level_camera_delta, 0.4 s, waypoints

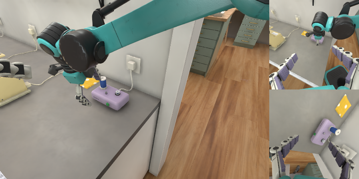R -148 369 487, 17 91 39, 20 -42 89, 105. L -245 163 248, 20 58 79, 97 -24 -7, 116. Camera 1246, 2 59 81, 100 -3 0

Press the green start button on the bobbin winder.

R500496500500500500500 L500500500500500500500
